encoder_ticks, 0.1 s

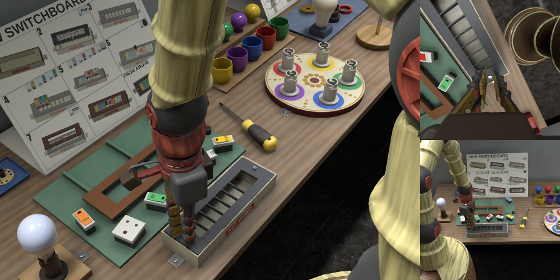R joints 13 7 46 110 2 17 98, 417 -87 840, 0 1 -100, -92 38 0, 14. Torso joints 248. Camera 27 243 1533, 51 -52 -68, -72 -69 -1
2198,2132,2569,3297,2065,2241,3161,14,248

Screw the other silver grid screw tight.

2193,2129,2572,3295,2054,2240,2824,14,248
